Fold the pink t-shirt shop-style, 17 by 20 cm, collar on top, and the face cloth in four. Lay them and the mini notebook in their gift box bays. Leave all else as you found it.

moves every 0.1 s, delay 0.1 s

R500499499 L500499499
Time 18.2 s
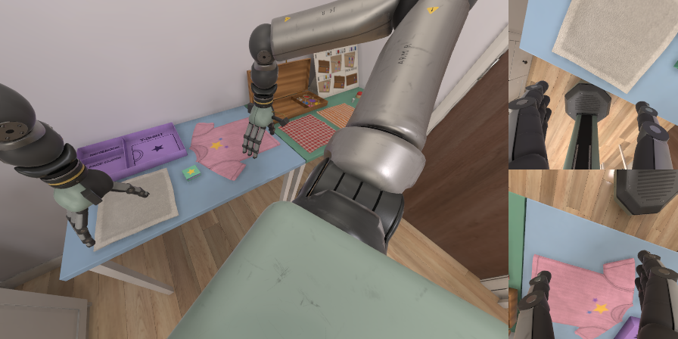C548 R512597373500600499441499419126t500425645i523574647m500574647r477574647e575501340 L415598301500600500559500581126t500576645i523426647m500426647r477426647e406505229 E446548

B501497498
B504490493
R501499499 B509479485
L502500501 B513469477
B516459471
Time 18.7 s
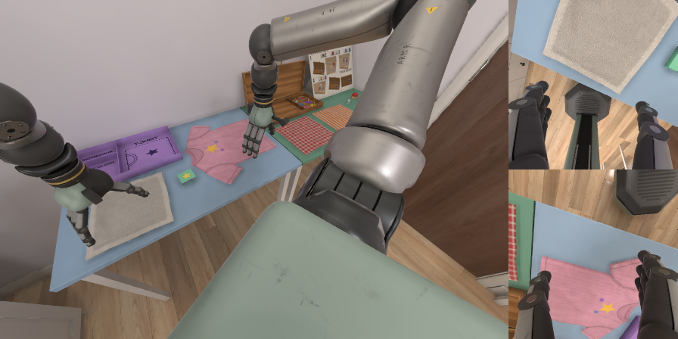C548 R512597374500600500441500419126t500425645i523574647m500574647r477574647e575501341 L415598302501600500559499581126t500576645i523426647m500426647r477426647e407505231 E446548

B519452466
B521446461
B522442457
B523438455
B523438455
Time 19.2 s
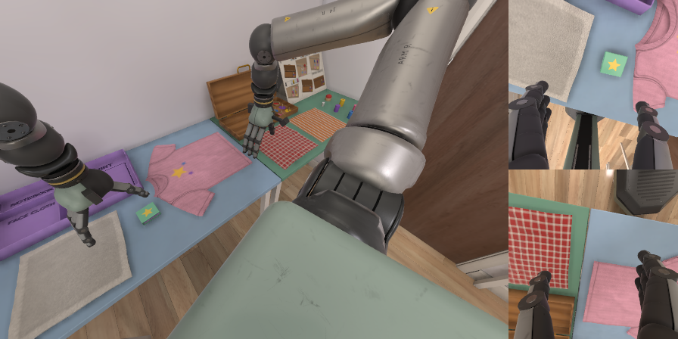C548 R512597374500600499441499419126t500425645i523574647m500574647r477574647e575501340 L415598301501600500559500581126t500576645i523426647m500426647r477426647e407505229 E446548

B523438455
B522441457
B521445460
B519452465
B516459470
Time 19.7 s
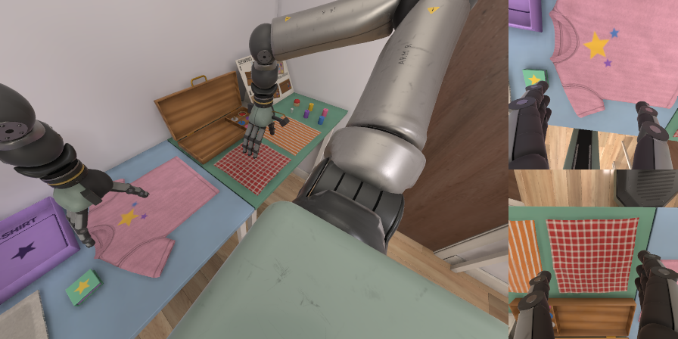C548 R512598373500600499441499419126t500425645i523574647m500574647r477574647e575501339 L415598301500600500559500581126t500576645i523426647m500426647r477426647e406505228 E446548

B513468477
B509479484
B505489491
hold
hold
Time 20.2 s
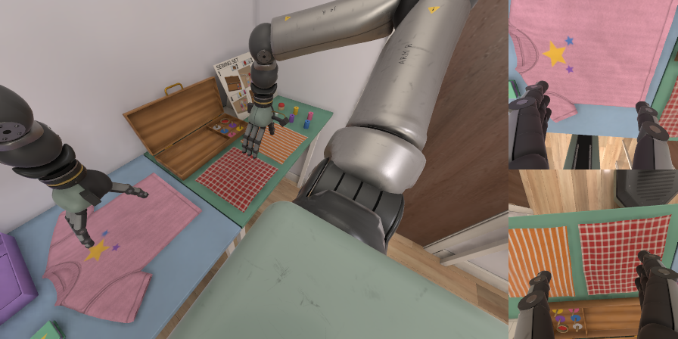C548 R512597373500600499441499419126t500425645i523574647m500574647r477574647e575501339 L414598300500600500559500581126t500576645i523426647m500426647r477426647e406504227 E446548

hold
hold
hold
hold
hold
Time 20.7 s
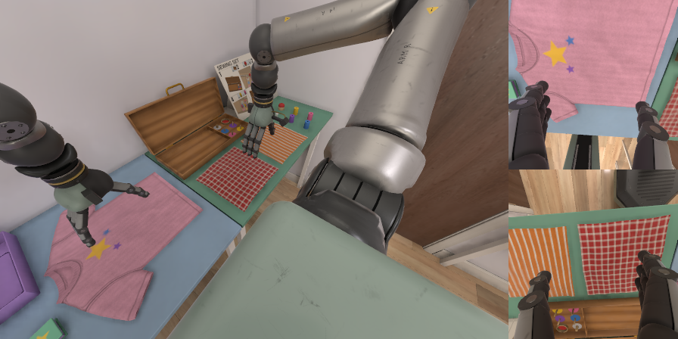C548 R512598373500600499441499419126t500425645i523574647m500574647r477574647e575501339 L415598301500600500559500581126t500576645i523426647m500426647r477426647e406505229 E446548

hold
hold
hold
E508501
E530502
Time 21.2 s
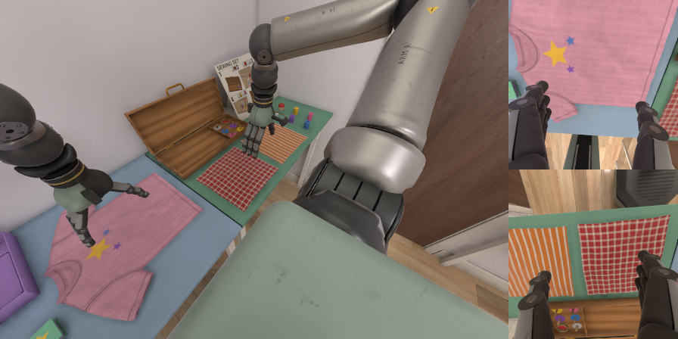C548 R513597373500600499441499419126t500425645i523574647m500574647r477574647e575501339 L415598302500600500559500581126t500576645i523426647m500426647r477426647e406505229 E446548

E562504
E595506
E621508
E634509
E631509
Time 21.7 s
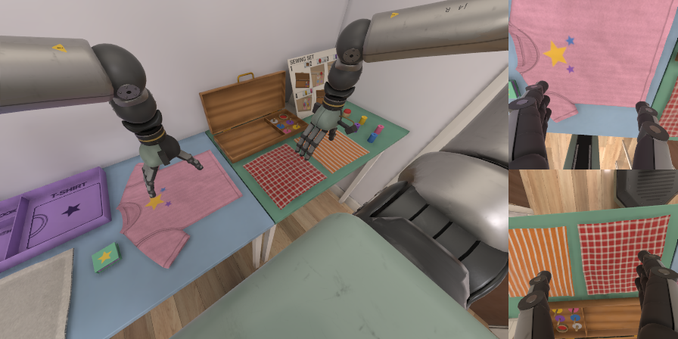C550 R581597352499600499410499457126t500425645i523574647m500574647r477574647e619501293 L460597336500600500590500543126t500576645i523426647m500426647r477426647e419504276 E475550

E614508
E585506
hold
hold
hold
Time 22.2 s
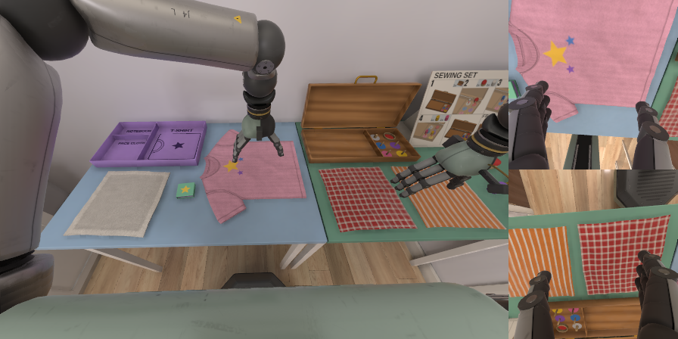C552 R625596309499600499400499499126t500425645i523574647m500574647r477574647e636500239 L509597345500600500600500501126t500576645i523426647m500426647r477426647e446503309 E499552

hold
hold
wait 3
R499497499 L499500499
R499494499e500495502 Le502499502
R499490499e500491502 Le502497504
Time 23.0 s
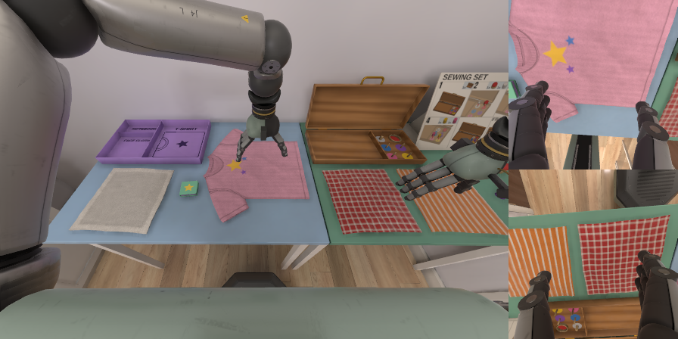C552 R626596308499600499400499500126t500425645i523574647m500574647r477574647e635500238 L510597345500600500600500500126t500576645i523426647m500426647r477426647e447504309 E500552

R499487499e501488503 Le502495505
R499486499e501487503 Le502495505
R499483499e500484502 Le502494505
R499481498e500482502 Le503493505
R499479498e500480502 L499500499e503492506
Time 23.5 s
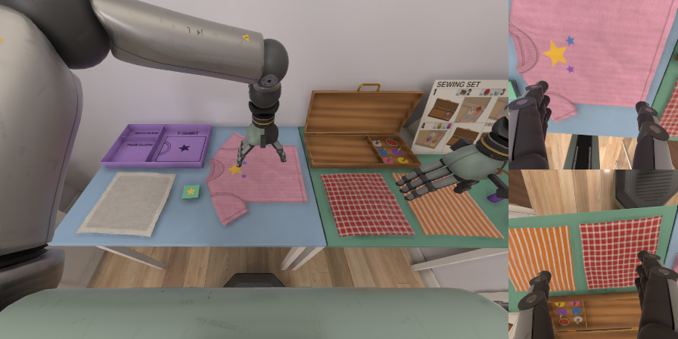C552 R626596308499600499400499500126t500425645i523574647m500574647r477574647e635500238 L510606345500600500600500500126t500576645i523426647m500426647r477426647e447508312 E500552

R499479499e500479503 Le503492506
R499479499e500480503 Le503492506
R499478499e500480502 Le503492506
R499478499e500480502 Le503492505
R499479499e500480503 L499499499e503493505
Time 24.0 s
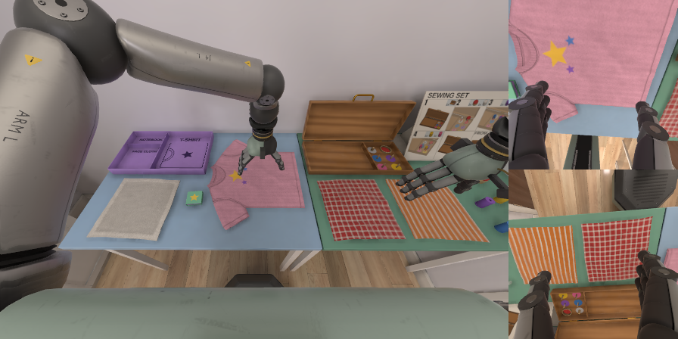C552 R626596308499600500400499500126t500425645i523574647m500574647r477574647e636500238 L510617345500600499600500500126t500576645i523426647m500426647r477426647e448515314 E500552

R499481499e500481503 Le503493505
R499483499e500483503 L499499499e503494504
R499485498e500486502 Le503495503
R499488498e500490502 Le503496502
R499490499e500492502 L499498499e502497502
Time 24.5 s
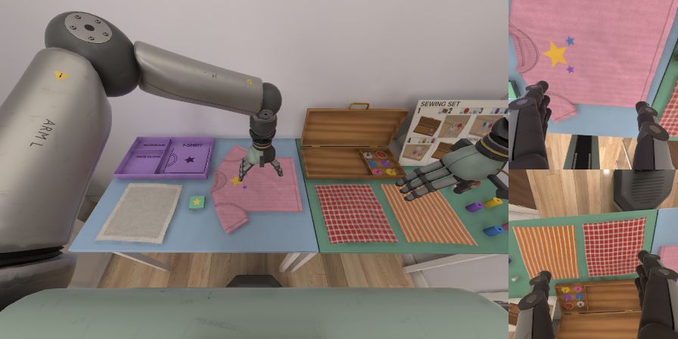C552 R626596308499600500400499500126t500425645i523574647m500574647r477574647e636500238 L510626345500600499600500500126t500576645i523426647m500426647r477426647e449520316 E500552

R499494499
hold
hold
hold
L496499498500497500500t500498500i500502500m500502500r500502500
L493501498500494500500t500494500i500506500m500506500r500506500
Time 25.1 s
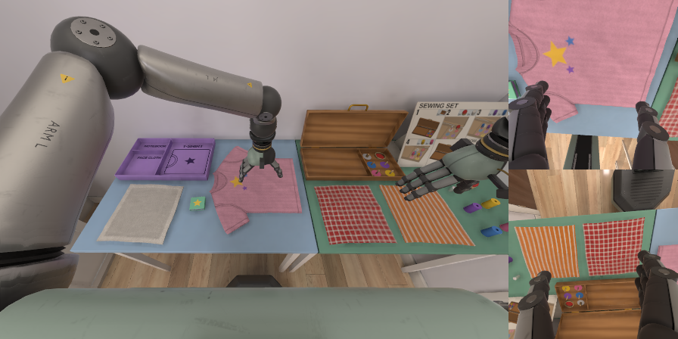C552 R626596308499600499400499500126t500425645i523574647m500574647r477574647e636500238 L510626345500600500600500501126t500576645i523426647m500426647r477426647e449520316 E500552

L490502497500491500500t500491500i500509500m500509500r500509500
L488503497500489500500t500489500i500510500m500510500r500510500
R499498499 L486503498500486500500t500490500i500510500m500510500r500510500
L485504497500485500500t500492500i500511500m500511500r500511500
L484504497500485500500t500493500i500511500m500511500r500511500
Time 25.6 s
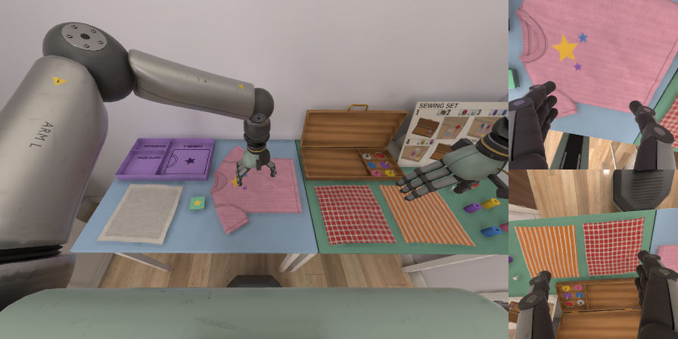C552 R626596308499600500400499500126t500425645i523574647m500574647r477574647e636500238 L505628344500600499598500518109t500564645i523438647m500438647r477438647e444522317 E500552

L485504497500485500500t500494500i500511500m500511500r500511500
L485504497500484500500t500494500i500511500m500511500r500511500
L485504497501484500500t500493500i500511500m500511500r500511500
L484504497501485500500t500492499i500511500m500511500r500511500
L484504497500485500500t500491499i500512500m500512500r500512500
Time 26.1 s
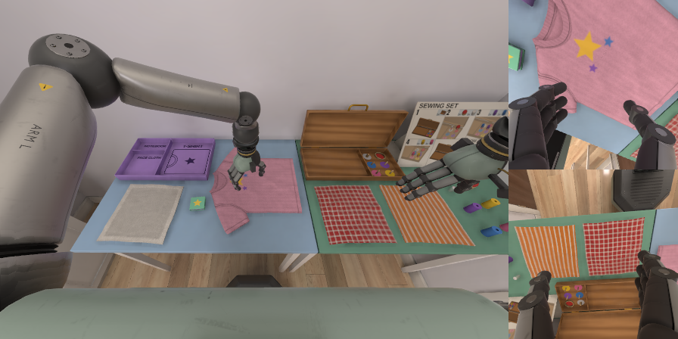C552 R626596308499600499400499500126t500425645i523574647m500574647r477574647e636500238 L497631343500600500587500549082t500555646i523455647m500455647r477455647e434526317 E500552

L484504497500485500500t500490500i500510500m500510500r500510500
L485504497500485500500t500490500i500505500m500505500r500505500
L485504498500485500500t500490500i500503500m500503500r500503500
L485504497500485500500t500490500
L484504497500484500500t500500499
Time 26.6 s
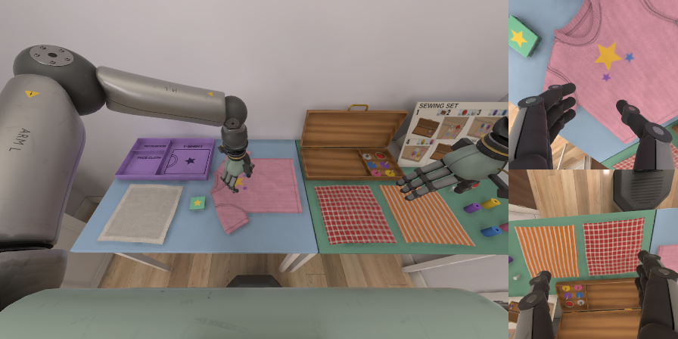C552 R626596308499600499400499500126t500425645i523574647m500574647r477574647e636500238 L489634342500600500570500571059t500542645i523466647m500466647r477466647e426529317 E500552

L485504497500484500500t500494499i500505499m500505499r500505499e488503498
L485504497500485500500t500499500i500501500m500501500r500501500
L485504497500485500500t500495500
L484505497500485500500t500495500i500501500m500501500r500501500
L484504498500485500500t500489498i500505499m500505499r500505499
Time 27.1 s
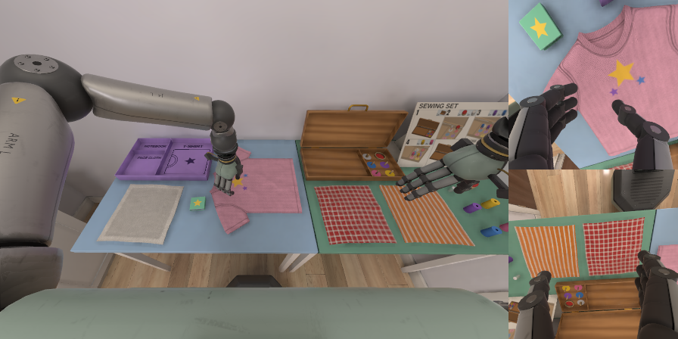C552 R626596308499600500400499500126t500425645i523574647m500574647r477574647e636500238 L481637341500600500546500589052t500537645i523468647m500468647r477468647e419532315 E500552

L485504497500485500500t500498500i500499500m500499500r500499500
L485504497500485500500
L484504497501485500500
L484504497501485500500
L486504497500486500500
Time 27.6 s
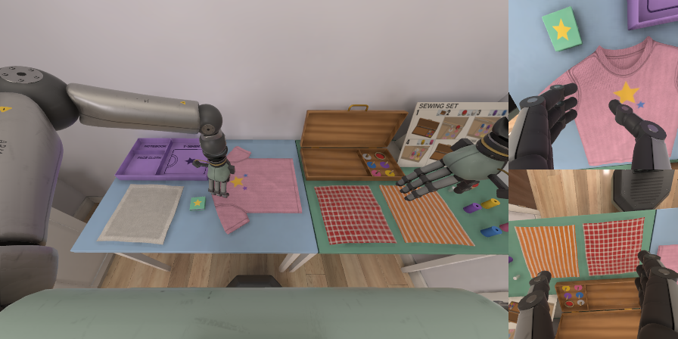C552 R626596308499600499400499500126t500425645i523574647m500574647r477574647e636500238 L474639340500600500522500597048t500533645i523468647m500468647r477468647e413534314 E500552

L488504498500487500500
L490503498500490500500
L492502498500493500500
L495500499500496500500
hold
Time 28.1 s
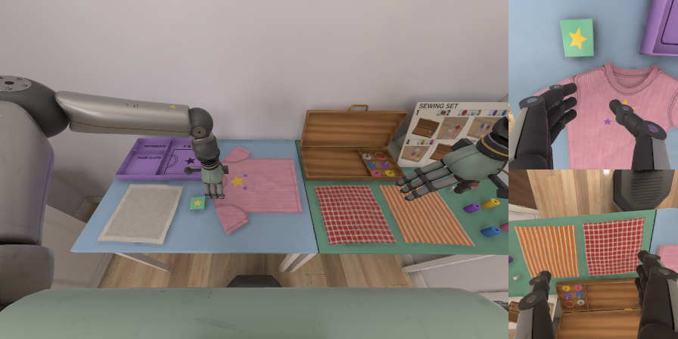C552 R626596308499600499400499500126t500425645i523574647m500574647r477574647e636500238 L468641339500600500500500600049t500534645i523467647m500467647r477467647e408537312 E500552

hold
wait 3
L499499498
hold
hold
L499499499
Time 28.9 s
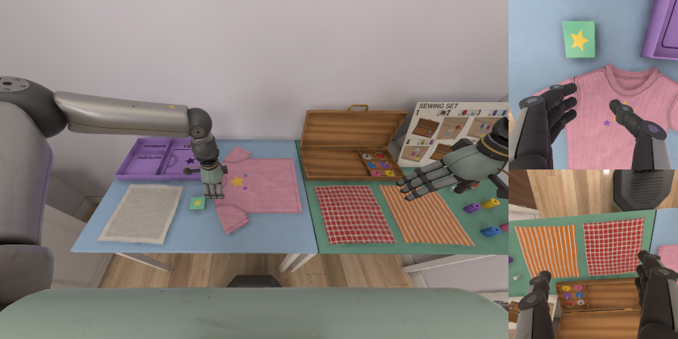C552 R626596308499600499400499500126t500425645i523574647m500574647r477574647e636500238 L467641339500600500500500600049t500534645i523467647m500467647r477467647e408537312 E500552

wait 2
R499500498
R500501498500500501500
R500503497501500502500
R501506496502501503500
R501509496502501504500e509515495
R500512496502500505500e511519495
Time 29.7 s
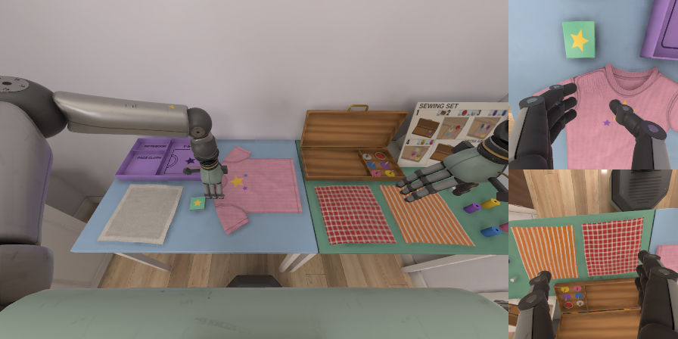C552 R627598307496600501400496501126t500425645i523574647m500574647r477574647e639504235 L468641339500600500500500600049t500534645i523467647m500467647r477467647e408537312 E500552

R499516496502500506500e512523494
R497519497502500507500e513526494
R493522497502499508500e513530495
R489524499503497509500e513534496
R484527501503496509500e513539499
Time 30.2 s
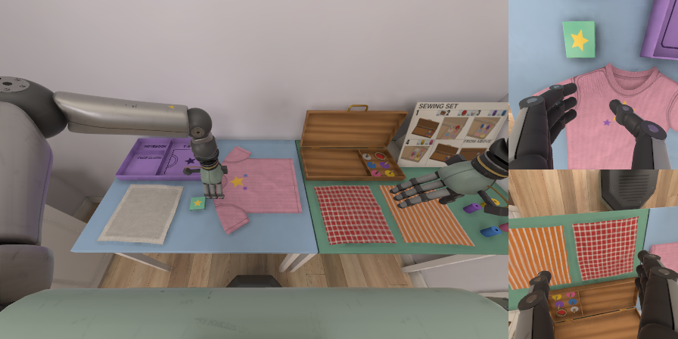C552 R625609307482598505402482499126t500425645i523574647m500574647r477574647e645519231 L467641339500600500500500600049t500534645i523467647m500467647r477467647e408537312 E500552

R479529504503495510500e511541505
R472530506503493510500e510545508
R466529509503491510500e508545513
R459529512503489510500e506545520
R454528514504488509500e501543525
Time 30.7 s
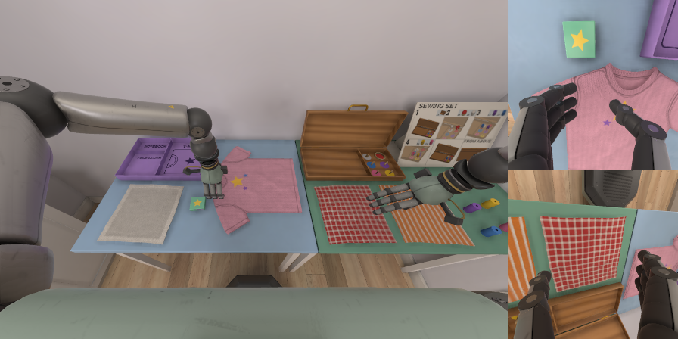C552 R610625311463593506408464485126t500425645i523574647m500574647r477574647e650542236 L467641339500600500500500600049t500534645i523467647m500467647r477467647e407537312 E500552

R449524515504486508500e498541529
R446520515504484507500e495536535
R444517516505482505500e491530541
R440514516506479504500e487527546
R441510514506478502500e483520549
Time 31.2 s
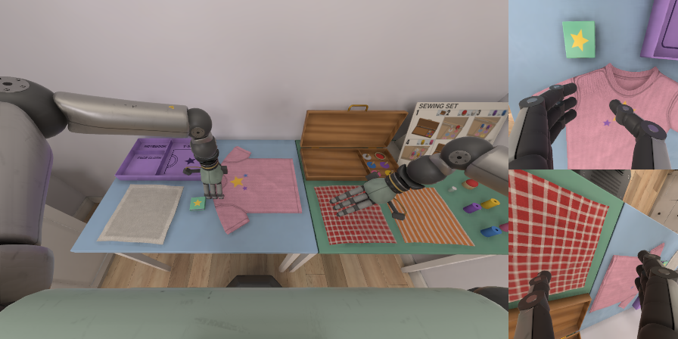C552 R585636318451587501420456460126t500425645i523574647m500574647r477574647e648557250 L467641339500600500500500600049t500534645i523467647m500467647r477467647e407537312 E500552

R445508512506478500500e480512550
R450505511506478498500e478504549
R455503510507478497500e476498548
R461502509507478495500e474491546 L499499499
R468501508508479493500e472488544
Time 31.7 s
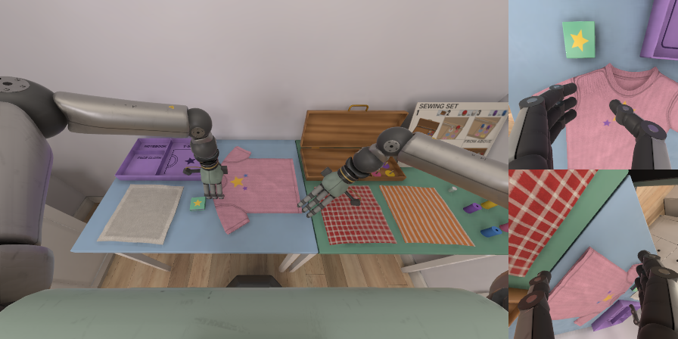C552 R555641326455589489447464423126t500425645i523574647m500574647r477574647e634560281 L468641339500600500500500600049t500534645i523467647m500467647r477467647e408537311 E500552

R474500508508480492500e472483539
R480499508507481491500e471479536
R487498509507483490500e473477531 Le502498501
R492497509507484489500e472477526
R496496510507485490500e475475523
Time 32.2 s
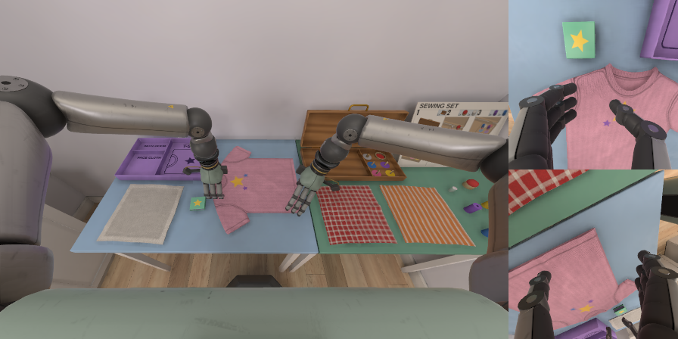C552 R545641330472595489472481406126t500425645i523574647m500574647r477574647e623552296 L468641339500600500500500600049t500534645i523467647m500467647r477467647e408536311 E500552

R500496510507487490500e477477518
R503495510506489490500e478479515
R503494510505490491500e479479513
R504495508505492493500e483484509
R504496507504494494500e486488507
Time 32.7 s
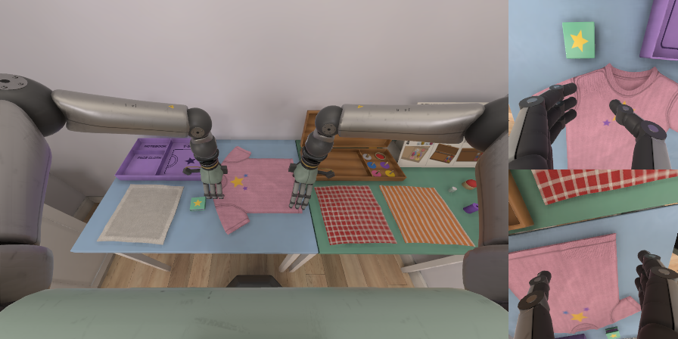C552 R546639337494600496495496400126t500425645i523574647m500574647r477574647e610538306 L468641339500600500500500600049t500534645i523467647m500467647r477467647e408536311 E500552

R503496505503496495500e490489505
R502497503502497497500e491493504
R501498501
hold
hold
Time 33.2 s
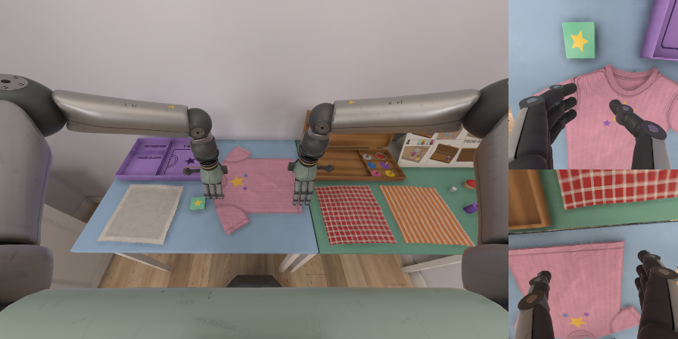C552 R548638339500600500500500400126t500425645i523574647m500574647r477574647e607534307 L468641339500600500500500600049t500534645i523467647m500467647r477467647e408536311 E500552

hold
hold
R500499498
hold
R500498498
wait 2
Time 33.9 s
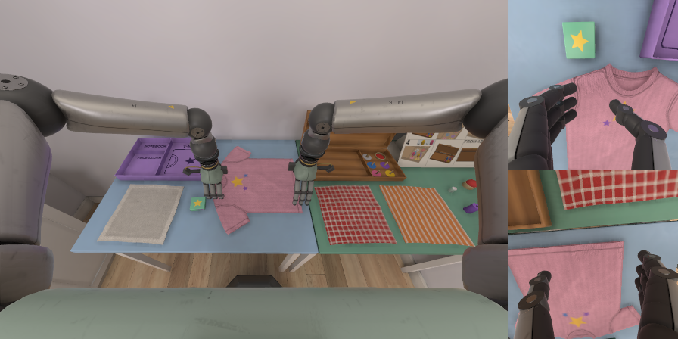C552 R548638339500600500500500400126t500425645i523574647m500574647r477574647e607534307 L468641339500600500500500600049t500534645i523467647m500467647r477467647e408536311 E500552

hold
R499501498t500503500i500497500m500497500r500497500 L499500498
R499503498t500507500i500493500m500493500r500493500 L499501498
R499504497t500510500i500490500m500490500r500490500 L499502498
R499504497t500511500i500489500m500489500r500489500 L499502498
R498505497499500500500t500509499i500490499m500490499r500490499 L499502497499500500500
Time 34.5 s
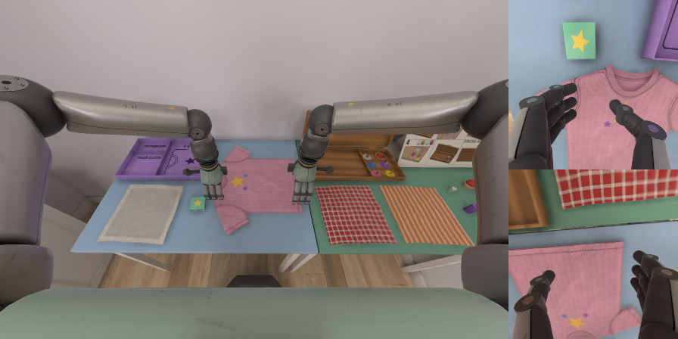C552 R548639338500600500500500400112t500434646i523564647m500564647r477564647e607535307 L467642338500600500500500600049t500534645i523467647m500467647r477467647e408536311 E500552

R498506497t500507500i500489500m500489500r500489500 L499503497
R498506496t500506500i500489500m500489500r500489500 L499504497
R499506496t500506500i500489500m500489500r500489500 L499504497
R499507497499500500500t500507500i500489500m500489500r500489500 L499504497499500500500
R499507498t500508500i500489500m500489500r500489500 L499504497
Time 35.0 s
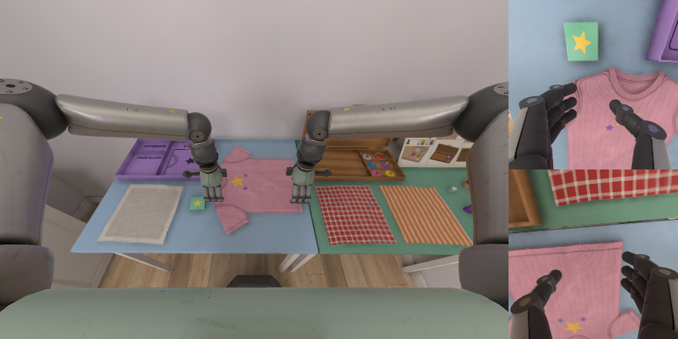C552 R547643337500600499500499400089t500442646i523549647m500549647r477549647e606537308 L467644337500600499500501600049t500534645i523467647m500467647r477467647e408537311 E500552

R498506498t500509499i500488500m500488500r500488500 L499505498
R499506497t500509499i500488500m500488500r500488500 L499505498
R499506497t500510500i500495500m500495500r500495500 L500504498
R499507497499500500500t500510500i500495500m500495500r500495500 L500504498499500499500
R499507498t500510500i500498500m500498500r500498500 L500505498
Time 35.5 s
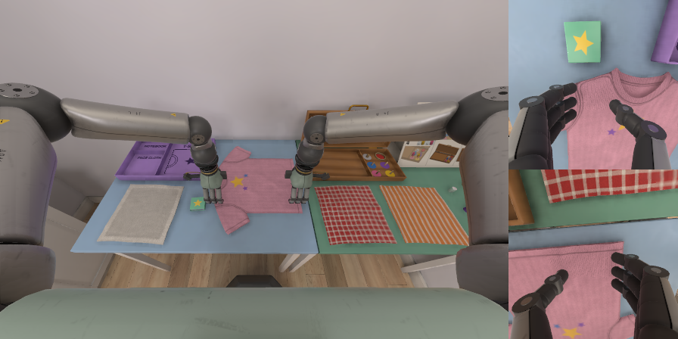C552 R546647336500600497500497400063t500455645i523535647m500535647r477535647e605540309 L466647336500600497500503600049t500534645i523467647m500467647r477467647e408540312 E500552

R500507499t500510500 L499506499
R500506499t500503500i500497500m500497500r500497500 L500505499
R500506498t500510499i500493499m500493499r500493499 L500505499
R500506499t500502500i500499500m500499500r500499500 L500505499
R500507499t500504500i500499500m500499500r500499500 L500506499
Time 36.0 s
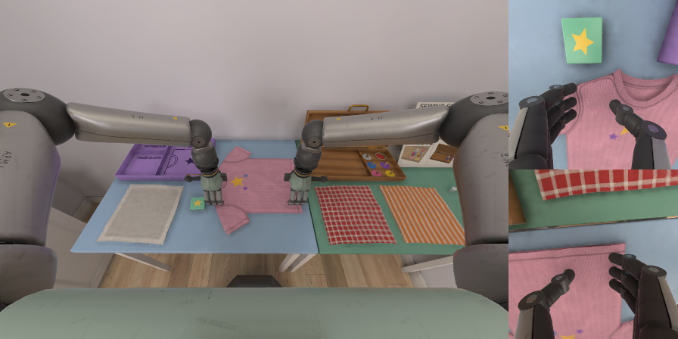C552 R546651336500600497500497400047t500465645i523530646m500530646r477530646e604543310 L466651336501600497500503600049t500534645i523467647m500467647r477467647e408542312 E500552

R500507499t500500501i500503500m500503500r500503500 L500506499500500500500
R500507499t500501500 L500506499
R500506499t500499500 L500507499
R500506499 L500507499
R500506499 L500506499
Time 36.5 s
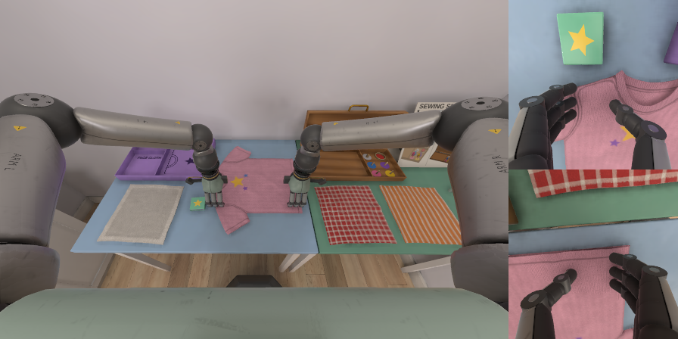C552 R546655336500600497500497400050t500465645i523533646m500533646r477533646e604545310 L466655336501600497500503600049t500534645i523467647m500467647r477467647e409544312 E500552

R500505499 L500505499
R500504499 L500505499
R500503499 L500504499
Rt500501500
R500500499
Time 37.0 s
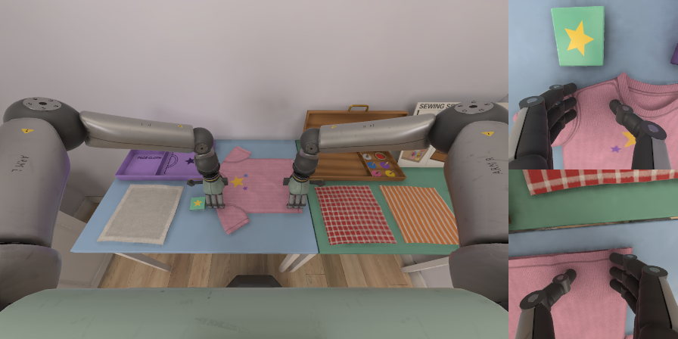C552 R546657336500600497500497400050t500465645i523533646m500533646r477533646e603547310 L466657336500600497500503600049t500534645i523467647m500467647r477467647e409546313 E500552

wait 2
R500501499 L500500499
L500502499
R500502499499500500500 L500503499
R500503499 L500502499
hold
